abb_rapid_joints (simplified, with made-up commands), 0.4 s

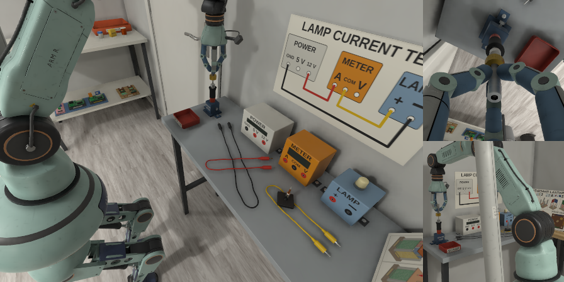R joints -17 23 71 -3 75 -168, 526 158 994, 0 1 -100, -99 -10 0, 7, tips 0 -10 147, 11 6 147, -11 7 146. Torso joints 162. Base. Camera 190 -511 1317, 33 66 -68, 90 -44 1
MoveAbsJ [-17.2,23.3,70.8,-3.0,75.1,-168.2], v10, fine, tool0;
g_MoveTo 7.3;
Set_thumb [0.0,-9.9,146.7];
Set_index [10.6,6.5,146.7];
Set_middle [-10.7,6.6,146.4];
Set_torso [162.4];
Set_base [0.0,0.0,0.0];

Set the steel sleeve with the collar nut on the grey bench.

MoveAbsJ [-17.2,22.8,70.3,-3.0,75.9,-168.2], v20, fine, tool0;
g_MoveTo 0.0;
Set_thumb [0.0,2.5,140.0];
Set_index [-4.7,-2.1,137.5];
Set_middle [3.3,-2.6,137.5];
